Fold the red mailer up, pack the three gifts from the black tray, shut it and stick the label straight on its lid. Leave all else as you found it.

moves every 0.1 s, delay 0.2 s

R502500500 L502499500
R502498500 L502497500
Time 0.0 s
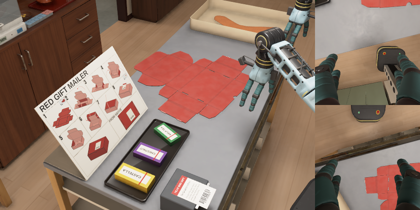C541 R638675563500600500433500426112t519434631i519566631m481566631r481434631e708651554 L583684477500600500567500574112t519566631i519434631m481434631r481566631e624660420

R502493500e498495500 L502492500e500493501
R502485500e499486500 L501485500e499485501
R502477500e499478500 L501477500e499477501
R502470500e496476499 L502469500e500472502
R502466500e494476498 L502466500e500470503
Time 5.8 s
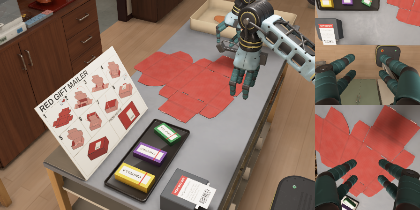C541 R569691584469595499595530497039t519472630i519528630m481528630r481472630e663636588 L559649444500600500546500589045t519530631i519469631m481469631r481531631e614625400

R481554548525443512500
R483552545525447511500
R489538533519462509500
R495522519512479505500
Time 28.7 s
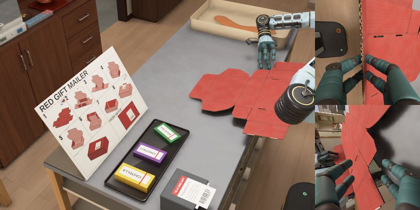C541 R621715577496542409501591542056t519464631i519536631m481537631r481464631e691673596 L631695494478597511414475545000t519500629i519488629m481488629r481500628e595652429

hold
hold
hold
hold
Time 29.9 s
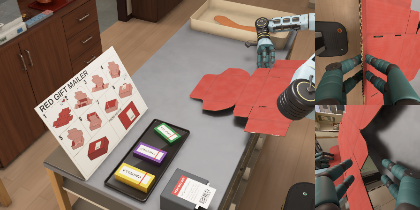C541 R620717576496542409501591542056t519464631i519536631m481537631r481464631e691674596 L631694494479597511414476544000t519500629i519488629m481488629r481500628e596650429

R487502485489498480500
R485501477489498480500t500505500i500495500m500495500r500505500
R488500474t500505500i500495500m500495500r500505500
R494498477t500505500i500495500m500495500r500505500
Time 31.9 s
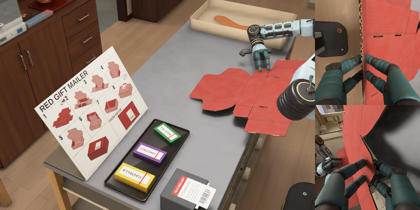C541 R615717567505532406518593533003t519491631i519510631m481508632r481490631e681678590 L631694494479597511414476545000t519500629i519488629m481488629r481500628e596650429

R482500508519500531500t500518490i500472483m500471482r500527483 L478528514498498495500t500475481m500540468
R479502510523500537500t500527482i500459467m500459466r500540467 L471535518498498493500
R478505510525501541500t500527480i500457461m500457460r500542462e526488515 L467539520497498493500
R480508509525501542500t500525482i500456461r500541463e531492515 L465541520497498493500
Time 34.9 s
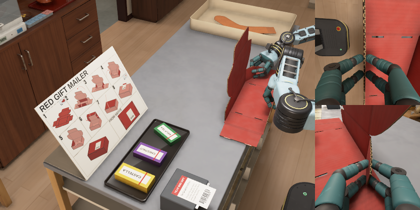C541 R606725571428548449439494579000t519497628i519509630m481504630r481492630e718677601 L610715507489599506410488542004t519505630i519484630m481484630r481504629e594664431

L445487454521503488500m500489501
L432501453524504480500i500498501m500499501r500507501
L425509455525504477500i500504500m500505500
L422517463524503477500i500506500m500506500
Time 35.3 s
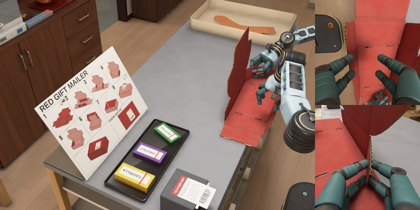C541 R606725571428548449439494579000t519497628i519509630m481504630r481492630e718677601 L599707495492597524411482542045t519527631i519466631m481466631r481525631e596663411

L421526472523503479500i500505500
L421535482520502482500
L425540490517502485500
L445536501512501490500
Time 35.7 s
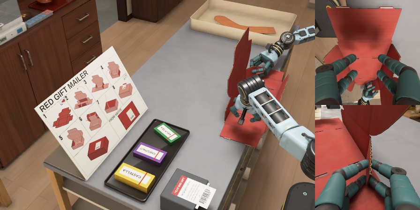C541 R606725571428548449440494579000t519497628i519509630m481504630r481492630e718677601 L576712485518586548410495543040t519528631i519471631m481471631r481528631e604670393

L469528511e489511527
L493517525
L511509535
L525504525
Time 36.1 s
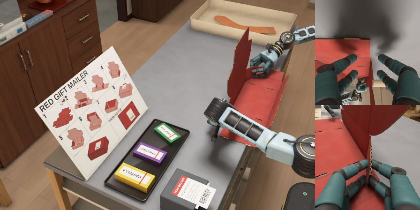C541 R606725571428548449439494579000t519497628i519509630m481504630r481492630e718677601 L560723484528576558410500544040t519528631i519472631m481472631r481528631e601676401

L535501510
L541500500496500502500
L545499500492500503500
L546498511487500505500
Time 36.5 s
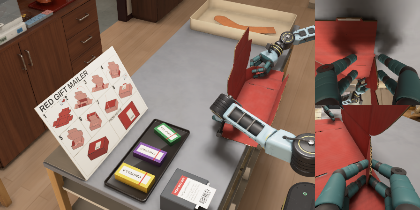C541 R606725571429548449439494579000t519497628i519509630m481504630r481492630e718677601 L567724491527577558410499543039t519528631i519472631m481472631r481528631e600676402

L544498522483501507500
L535499533480501509500r500498500
L525499540480501510500
L514499540481500510500
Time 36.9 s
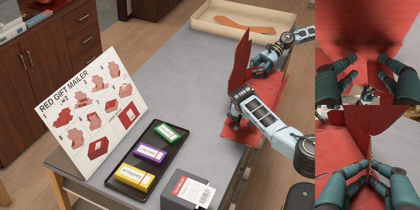C541 R606725571428548449439494579000t519497628i519509630m481504630r481492630e718677601 L583724496521587544410500543039t519528631i519472631m481472631r481529631e600673402

L506499536483500509500
L501499525488500507500
L499500514493500504500
hold
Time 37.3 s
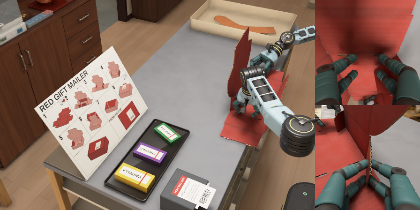C541 R606725571428548449439494579000t519497628i519509630m481504630r481492630e718677601 L586723507512596526410500543039t519528631i519472631m481472631r481527631e595670418

hold
hold
Lr500501499
hold
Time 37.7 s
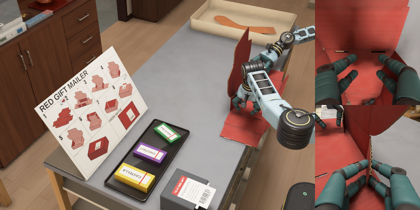C541 R606725571429548449439494579000t519497628i519509630m481504630r481492630e718677601 L586723508511597523410499543039t519528631i519472631m481472631r481527631e595669421

hold
L498501501r500502500
L497502501
Lr500503501
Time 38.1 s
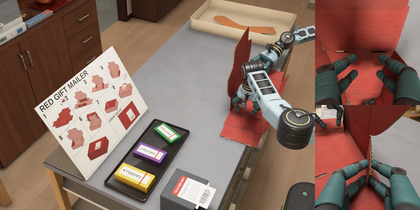C541 R606725571428548449439494579000t519497628i519509630m481504630r481492630e718677601 L586723509510597523410499543039t519528631i519472631m481472631r481527630e595669421

hold
hold
hold
L500501486505500497500
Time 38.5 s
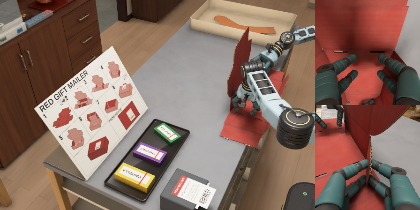C541 R606725571429548449439494579000t519497628i519509630m481504630r481492630e718677601 L586724509510597523410499543039t519528631i519472631m481472631r481529631e595670421

L500501472511500494500
L496501457516500491500
L491502447519500490500
L488503442520500489500r500499500
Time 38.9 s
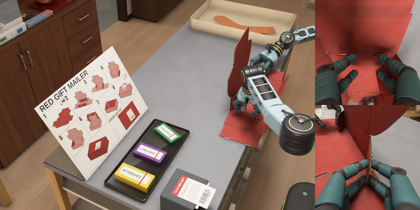C541 R606725571429548449439494579000t519497628i519509630m481504630r481492630e718677601 L586724504513594530410499543039t519528631i519472631m481472631r481529631e595670416

L486503439520500489500
L487503438518500491500
L492503439515500493500
L509502446
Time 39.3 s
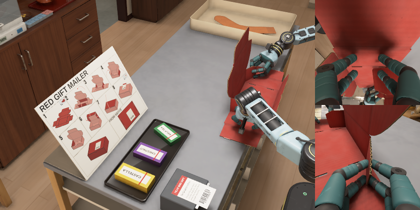C541 R606725571428548449439494579000t519497628i519509630m481504630r481492630e718677601 L583724484525582551410500543039t519528631i519472631m481472631r481529631e606674390

L526502457
L537501475
L538501492
L532502513
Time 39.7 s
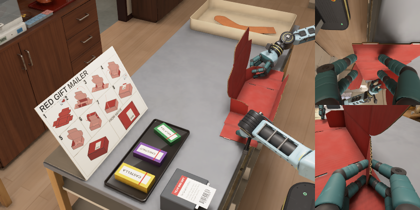C541 R606725571428548449439494579000t519497628i519509630m481504630r481492630e718677601 L587724470526577558410499543039t519528631i519472631m481472631r481529631e615672379

L522502529500500499500
L501502533498496499500
L481501530496491501500e478507522
L469501531491489503500e473504528
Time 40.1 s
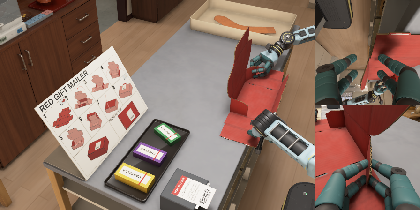C541 R606725571428548449439494579000t519497628i519509630m481504630r481492630e718677601 L596725475526577558409500542039t519528631i519472631m481472631r481528631e617671377

L468501535486490506500
L476501544481496506500
L486502551477503506500
L501503553475509505500
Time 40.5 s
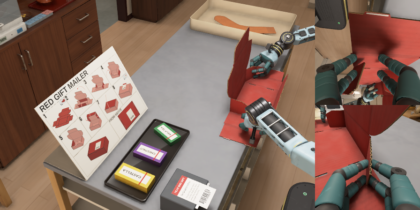C541 R606725571428548449440494579000t519497628i519509630m481504630r481492630e718677601 L587725485518585549406501534040t519528631i519472631m481471631r481528631e607673388

L514504550474511505500
L524504540476509505500m500502500
L528501529479506504500
L522488517485503503500
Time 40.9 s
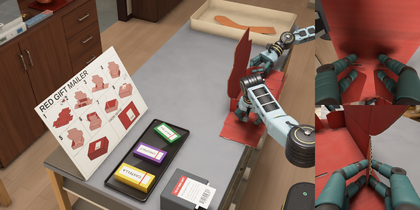C541 R606725571428548449439494579000t519497628i519509630m481504630r481492630e718677601 L588726498518595526409506541039t519528631i519472631m481472631r481528631e598673407

L512473507492501502500
L505459500499501506500
L502453496503499509500m500499500
L499458495503488510500m500498500
